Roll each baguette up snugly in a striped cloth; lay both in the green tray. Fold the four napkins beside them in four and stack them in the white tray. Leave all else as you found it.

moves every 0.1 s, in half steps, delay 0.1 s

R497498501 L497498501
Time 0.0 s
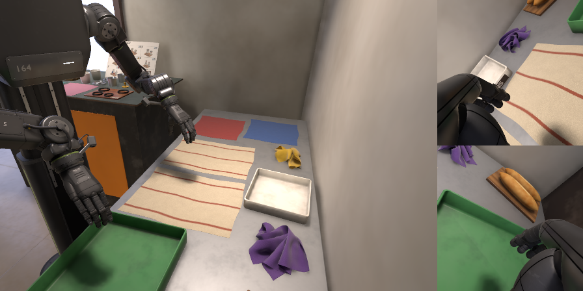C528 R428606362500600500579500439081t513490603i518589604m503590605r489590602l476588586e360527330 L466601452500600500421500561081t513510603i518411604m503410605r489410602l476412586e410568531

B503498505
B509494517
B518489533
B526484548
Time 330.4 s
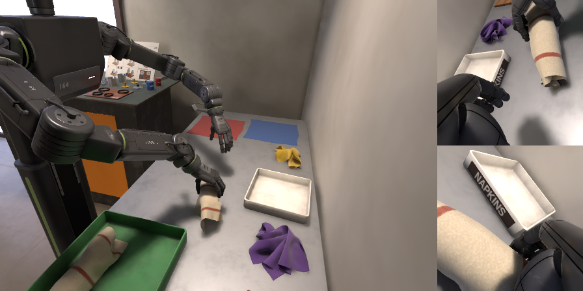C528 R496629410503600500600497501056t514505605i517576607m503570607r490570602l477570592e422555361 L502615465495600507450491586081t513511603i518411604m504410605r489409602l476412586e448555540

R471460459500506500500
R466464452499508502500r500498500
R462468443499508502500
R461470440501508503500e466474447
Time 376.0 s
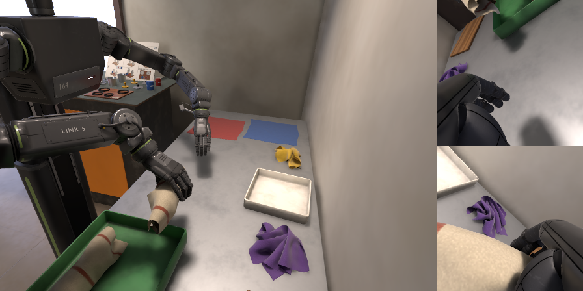C528 R476599374507600497596492474054t512505604i517571606m504572605r490567603l477577591e391544330 L483617464500600506491494599081t513511603i518411604m504410605r489409602l476412586e444555545

R534488545
R521490531
R510494518
R502496508501500498500
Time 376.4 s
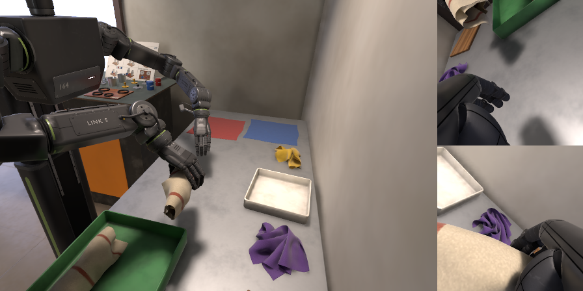C528 R482597382507600497596492474054t512505604i517571606m504572605r490567603l477577591e401545336 L483617464500600505491495599081t513511603i518411604m504410605r489409602l476412586e444555545

hold
hold
hold
R498500503t501507500i500497500m500499500 L496498502498498499500
R496502507t501512500i500495500m500497500 L494498503498494499500
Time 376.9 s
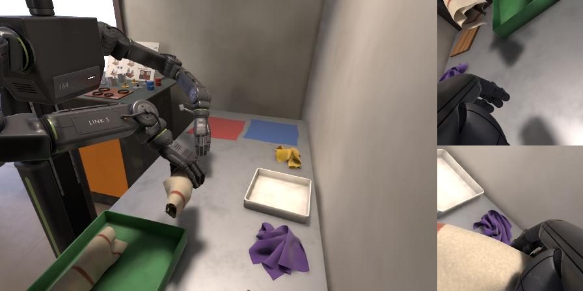C528 R482597382508600498596492475054t512505604i517571606m504572605r490567603l477577591e401545336 L483617464500600505491495599081t513511603i518411604m504410605r489409602l476412586e444555545

R492506514501500503500t501516499i500493499m500496500r500498500 L490498508497488498500
R488510521501500505500t501516499i500493500m500496500r500496500 L486498512495482497500
R485516529502502508500t500515498i500494499m500496499r500494500 L480496518491476495500
R481520535502502508500t500515498m500496499l500499500 L475496522490470494500
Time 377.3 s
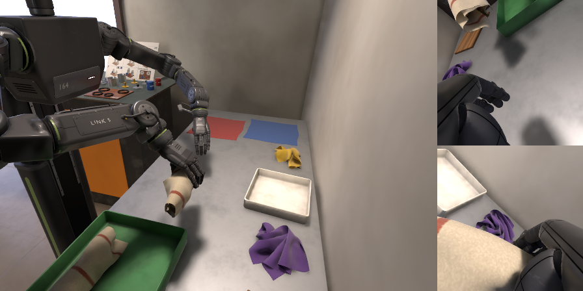C528 R481598384507600498597493475045t513509605i517566605m504568605r490569603l476579590e402546337 L482617465501600504485496599081t513511603i518411604m504410605r489409602l476412586e442555548

R480524542502502508500t500516498m500496500r500498499 L474496524488466493500
R479526543502500508500r500497499l500498501 L471496525486464492500
R479526543504500509500 L471496525486464492500
R479526543503502511500r500498500 L469496526486464492500
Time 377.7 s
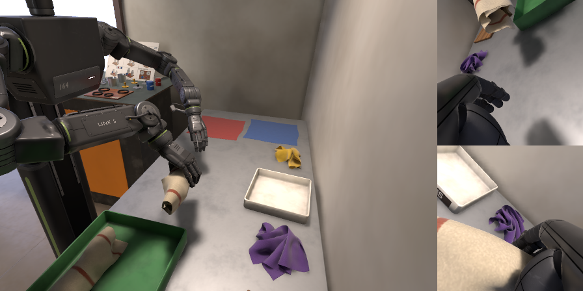C528 R478602391502600499597498475045t514509604i517565605m504567605r490568602l477578591e405548340 L479617469505600498467503594081t513511603i518411604m504410605r489410602l476412586e436553555

R479526543503502511500 L469496526486464492500
R479526543503502511500e526504522 L469496526487462490500
R478526545504500509500l500499500e531492523 L470496524487462490500
R479524543504500509500e533484522 L470496524486462492500
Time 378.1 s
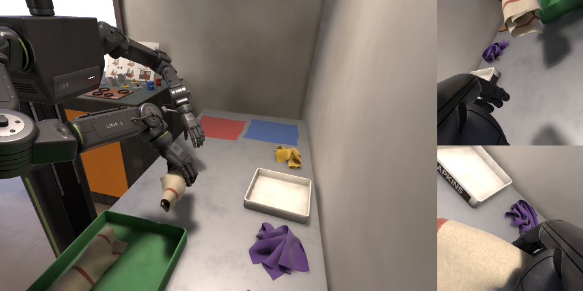C528 R475607398495600500597505474044t513509604i517565605m504567605r489569603l477578591e408551343 L474616473511599492448513584081t513511603i518411604m504410605r489410602l476412586e427553561

R478526545504500509500e534484525 L471496525486462492500
R479526543504502509500i500494500e534484525 L470496524488462493500
R479526543503502511500e535486528 L470496524489462491500
R479526543503502511500e536486530 L470496524487464490500
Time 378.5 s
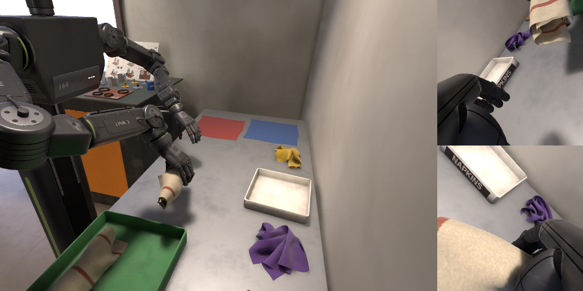C528 R471612406490599502596510475044t514509604i517565605m504567605r489568603l477578591e414549347 L470615477517598487431521570081t513511603i518411604m504410605r489410602l476412586e419554565

R479530543503500511500e535486532 L472498523488464488500
R478532541505500512500e534486534 L473500521488464488500
R477538540504502514500e533490535 L474502520489466487500e457522502
R476540537505502515500i500494499e526502534 L475504518490468485500
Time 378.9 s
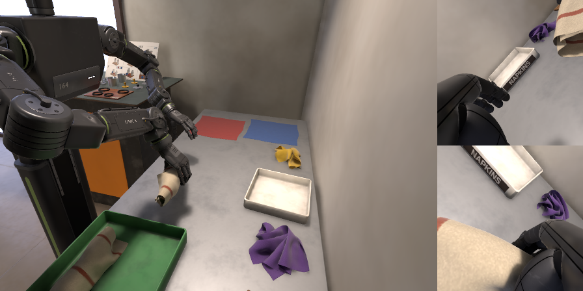C528 R468617413483599504595517475044t514509604i517565605m504567605r489568603l477578591e419546352 L466615481526595485420530552081t513511603i518411604m504410605r489410602l476412586e410556567

R477544535504502516500 L477506515491470483500
R478546533504500516500 L478508513491472483500
R478548529504500516500 L480508511493474484500
R479548527505500515500 L483508509496478486500
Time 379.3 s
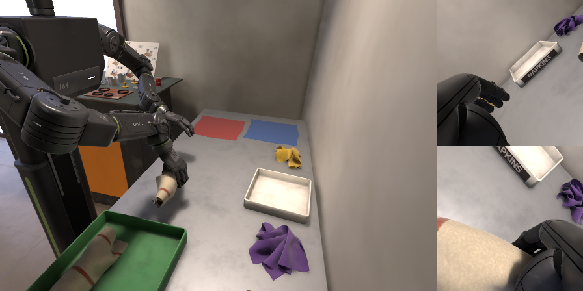C528 R464625419474596506593526475044t514509604i517565605m504567605r489568603l477578591e423548358 L463616484537592485415539535081t513511603i518411604m504410605r489410602l476412586e403561567

R483544520504502509500 L487506506497482489500
R486540515503502506500 L491504504498486492500
R493536508 L492502502
R495532504r500498499 L495500501499496497500
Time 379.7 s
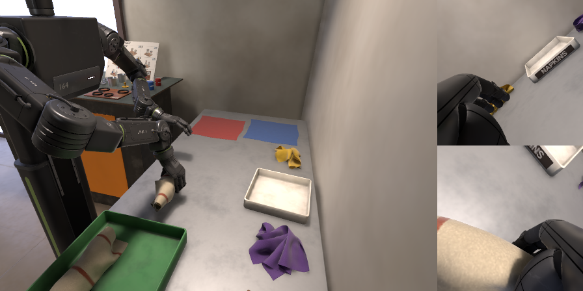C528 R461632423468594508591533476044t514509604i517565605m504567605r489568603l477578591e423553362 L461617486544589488415546524081t513511603i518411604m504410605r489410602l476412586e396565565

R497526501
R497522498
R498516499
R498510499
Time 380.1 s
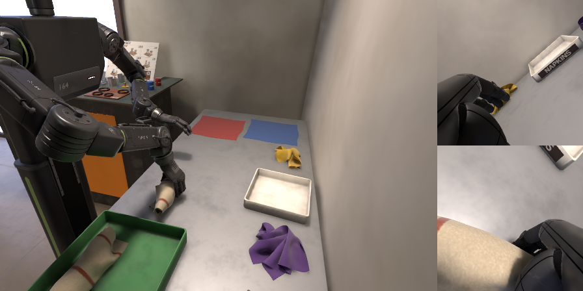C528 R461638424467594508591534476044t514509604i517565605m504567605r489568602l477578591e423556364 L460617486546588488415547522081t513511603i518411604m504410605r489410602l476412586e395566564

hold
hold
hold
hold
hold
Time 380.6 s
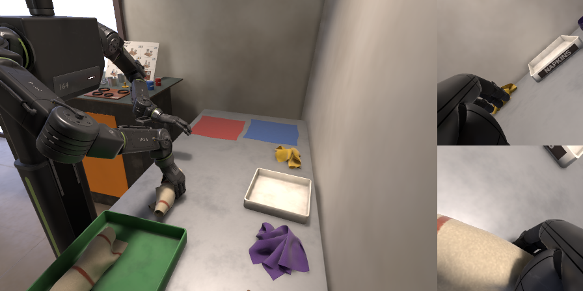C528 R461639424467594508591534476044t514509604i517565605m504567605r489568602l477578591e423557364 L460617486546588488415547523081t513511603i518411604m504410605r489410602l476412586e395566564

R498498496
hold
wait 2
R498500499500500500500i500495499r500498500
R498498499t499508500i500501501m500503500r500504501l500502499
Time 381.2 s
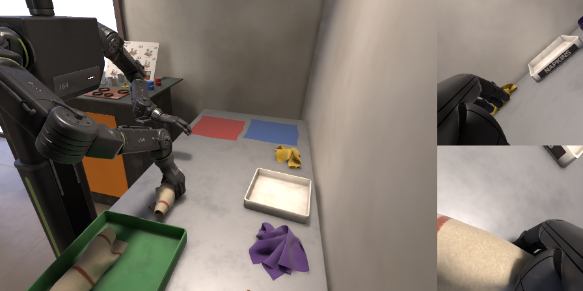C528 R461639424467594508591534476044t514509604i517565605m504567605r489568602l477578591e423557364 L460617486546588488415547523081t513511603i518411604m504410605r489410602l476412586e395566564

Rt499492502i500512502m500514501r500511501l500507497e503494502
Rt499481499i500522499m500521500r500520500l500509496
Rt500480497i500517498m500518499
R497498498i500515496m500513499r500510499l499505497
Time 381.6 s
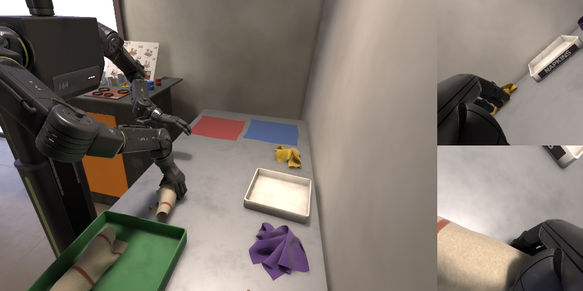C528 R461639424467594508591534476071t513497605i517581606m504580606r489584603l477585588e423556364 L460617486546588488415547523081t513511603i518411604m504410605r489410602l476412586e395566564

R498500499499500497500t500495499m500512499
R499500497i500503500m500511499l499502499
Rm500510498
R497500498i500498501m500508498
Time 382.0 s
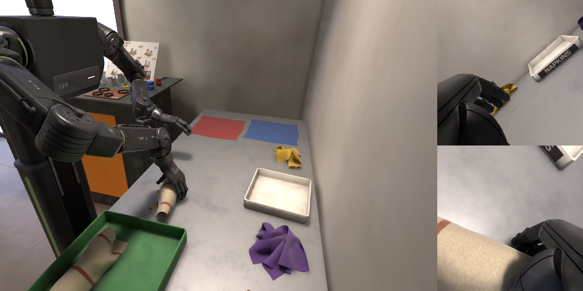C528 R461638424469595508591532476081t513489603i518591603m504589605r489590602l477587586e423556364 L460617486546588488415547523081t513511603i518411604m504410605r489410602l476412586e395566564

R497500498500500500500
hold
R497498498
Rm499501500
R498498499501500498500m499500501
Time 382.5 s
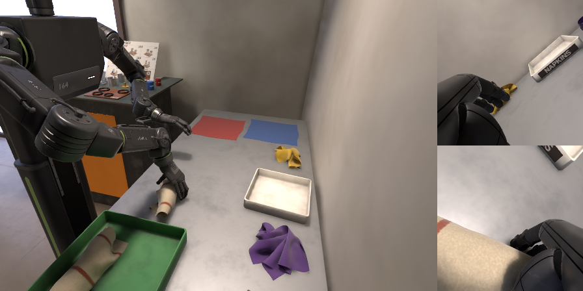C528 R461638424469595508592532476081t513489603i517589604m504595604r489590602l476588586e423556364 L460617486546588488415547523081t513511603i518411604m504410605r489410602l476412586e395566564

R498496499499500497500m499498501
Rm500497501
Rm500497501
Rm501497500
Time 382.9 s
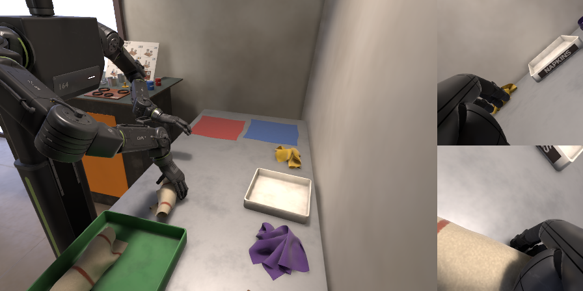C528 R461638424470595507592531476081t513489603i517589604m503592605r489590602l476588586e423556364 L460617486546588488415547523081t513511603i518411604m504410605r489410602l476412586e395566564

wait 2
R498494499
R498488499
R501478498499500497500
R504468498500500496500
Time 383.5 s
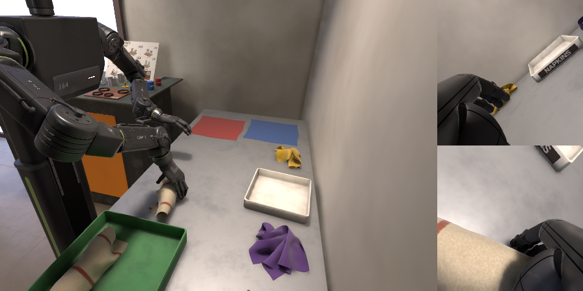C528 R461637424470595507592531476081t513489603i517589604m504590605r489590602l476588586e423556364 L460617486546588488415547523081t513511603i518411604m504410605r489410602l476412586e395566564

R504456498499500495500
R504446498499500495500
R502440492498500492500e507462483
R500436484498500492500e509448477
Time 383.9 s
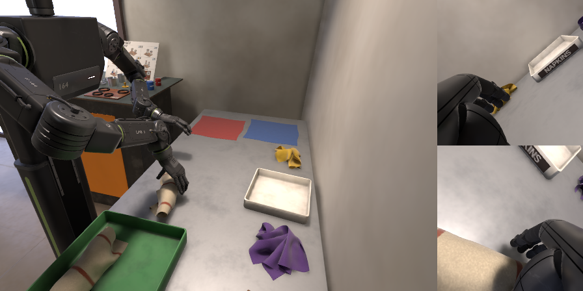C528 R462631424472596507593528475081t513489603i517589604m504590605r489590602l476588586e423553362 L460617486546588488415547523081t513511603i518411604m504410605r489410602l476412586e395566564

R492438470498500492500e504440470
R485440459496500491500e492444458
R475446441497500489500e475450444
R469450426496500486500
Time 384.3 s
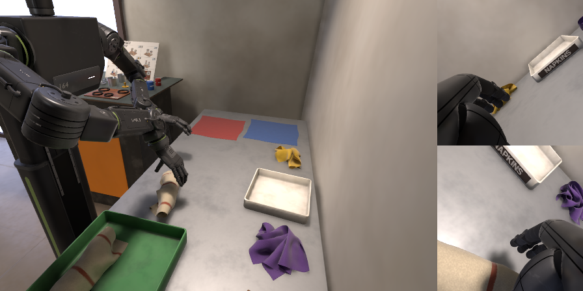C528 R462620420478597505594523475081t513489603i517589604m504590605r489590602l476588586e424544357 L460617486546588488415547523081t513511603i518411604m504410605r489410602l476412586e395566564

R463454413496500486500
R458456406496500486500
R456462402497500489500
R454468401496500491500e412468425
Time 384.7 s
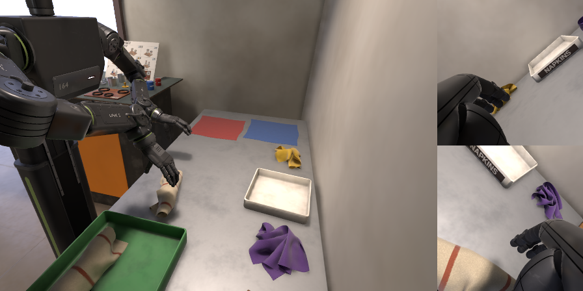C528 R457612406486599504596515475081t513489603i517589604m504590605r489590602l476588586e415537344 L460617486545588488415547523081t513511603i518411604m504410605r489410602l476412586e395566564

R454478401498500492500e404468430
R453486398497500494500e394478435
R452494397e384486441
R452498397e381490450
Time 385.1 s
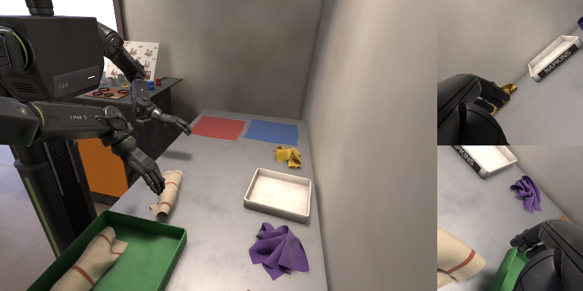C528 R450608389491600502596509475081t513489603i517589604m504590605r489590602l476588586e399533331 L460617486545588488415547523081t513511603i518411604m504410605r489410602l476412586e395566564

R452502397498500499500e381482458
R453502395
R453502395499500497500
R453502395
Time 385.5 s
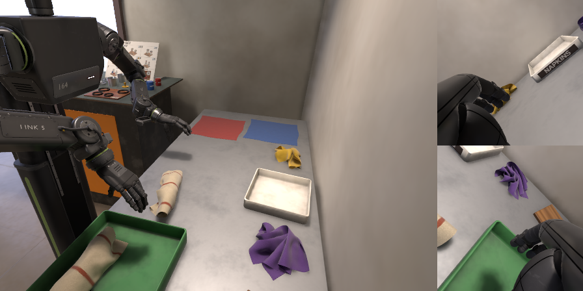C528 R442608372492600502596508475081t513489603i517589604m504590605r489590602l476588586e379530324 L460617486546588488415547523081t513511603i518411604m504410605r489410602l476412586e395566564

R450504396
R450504396
R453504398498502499500
R456502405
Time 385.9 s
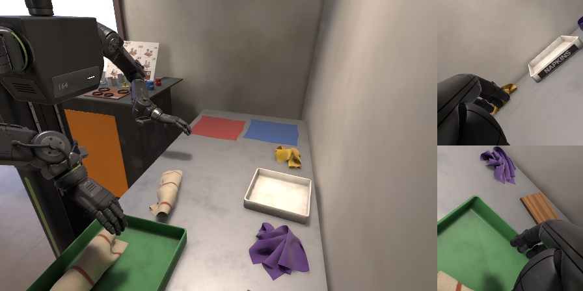C528 R434609354493600502597507475081t513489603i517589604m504590605r489590602l476588586e358528322 L460617486546588488415547523081t513511603i518411604m504410605r489410602l476412586e395566564

R461502417499500497500
R467500430499500497500
R475500448
R482500464
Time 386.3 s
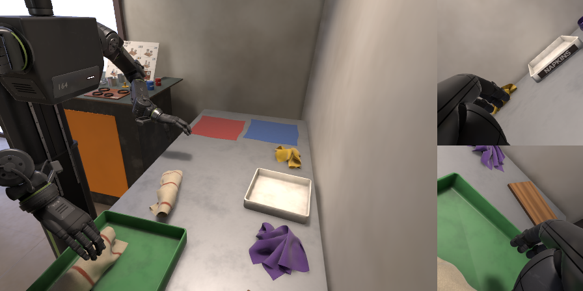C528 R428609339494600502597506475081t513489603i517589604m504590605r489590602l476588586e345527324 L460617486546588488415547523081t513511603i518411604m504410605r489410602l476412586e395566564

hold
hold
R498498499
hold
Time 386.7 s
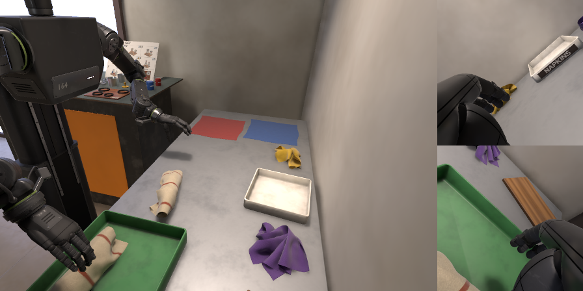C528 R426610335495600501597505474081t513489603i517589604m504590605r489590602l476588586e342527325 L460617486546588488415547523081t513511603i518411604m504410605r489410602l476412586e395566564

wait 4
R500500504
hold
hold
R499498502
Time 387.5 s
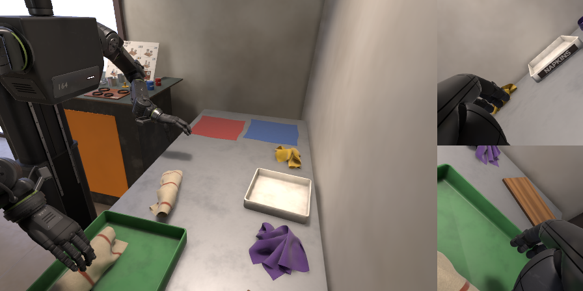C528 R426610335495600501597505474081t513489603i517589604m504590605r489590602l476588586e342527325 L460617486546588488415547523081t513511603i518411604m504410605r489410602l476412586e395566564

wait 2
Li500502501
Lt514493502i501496499m500497500
Lt540467498i502485493m500487497r500494498l499499499
Lt549442483i504474483m500477493r499487495l497496497
Lt530426466i504475480m500472487r497476486l494490492
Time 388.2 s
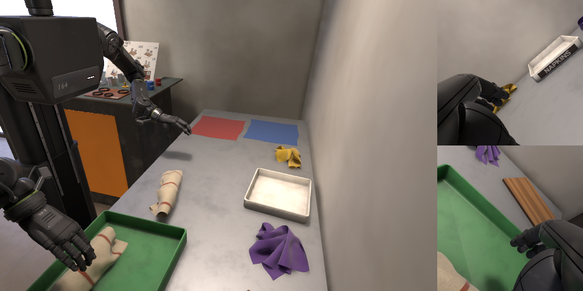C528 R426610335495600501597505474081t513489603i517589604m504590605r489590602l476588586e342527325 L460617486546588488415547523081t531501605i519405602m504405605r489408602l476412586e395566564

Lt497433462i503485487m500479488r497479485l493489491
Lt482457474m500488491r497485487l494490490
Lt485481488i500496496m500493493r498492492
Lt491493496i500497497m500495495l498497496
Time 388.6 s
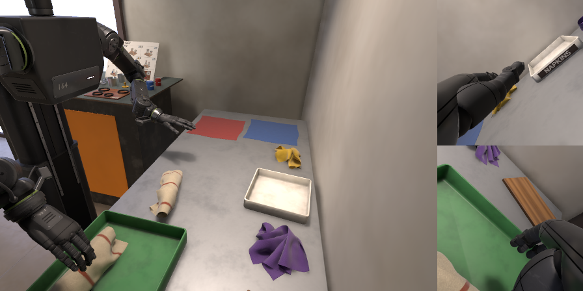C528 R426610335495600501597505474081t513489603i517589604m504590605r489590602l476588586e342527325 L460617486546588488415547523027t556419566i522383586m504376591r486383586l468400576e395566564

L498500499t496498500i500498497
L497502494i500498497
L496504484500498500500
L492508470500496500500
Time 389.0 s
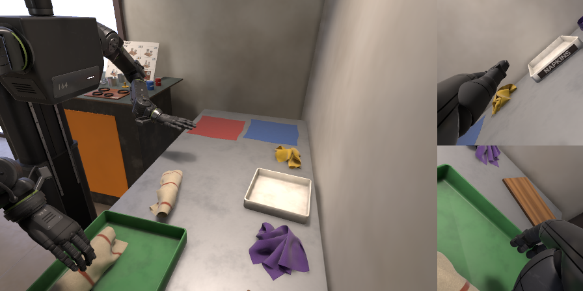C528 R426610335495600501597505474081t513489603i517589604m504590605r489590602l476588586e342527325 L460617485546588488415547523024t547413563i522381584m504371586r485379582l467397572e395566564

L488510453501496498500
L484514437499494497500
L482516424499494497500e479574430
L481518419498492499500e481574419
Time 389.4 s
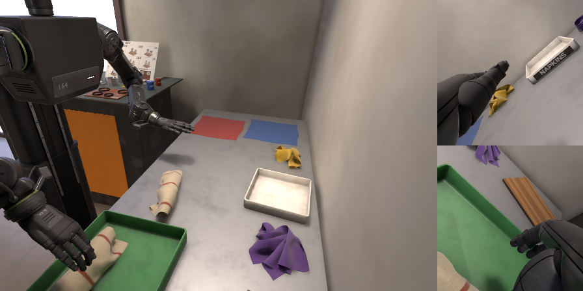C528 R426610335495600501597505474081t513489603i517589604m504590605r489590602l476588586e342527325 L459619478546588490414547521024t547413563i522381584m504371586r485379582l467397572e392575558

L480520416498492499500e481570414
L478520415498492499500e481564410
L479520413498492499500
L478520415500492500500
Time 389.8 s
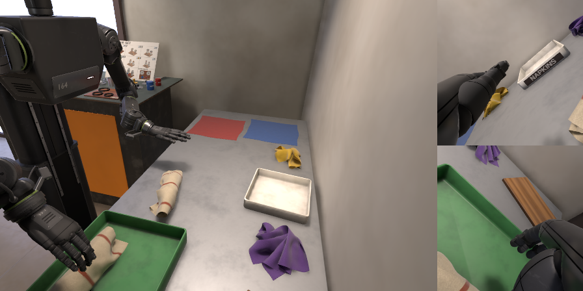C528 R426610335495600501597505474081t513489603i517589604m504590605r489590602l476588586e342527325 L456623464548588491414548516024t547413563i522381584m504371586r485379582l467397572e389587544

L479518413500492500500
L478518415498492499500
L478518415498492499500
L480520416498492499500
